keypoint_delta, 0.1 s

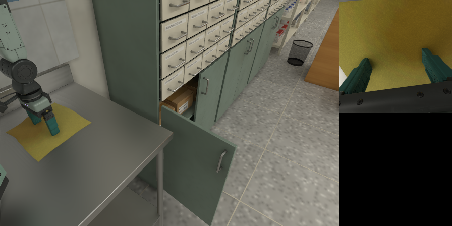R -426 534 569, 1 100 1, -84 0 54, 94. Camera 1407, 1 63 77, 100 -2 0

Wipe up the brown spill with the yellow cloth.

R524502476500500499500500499
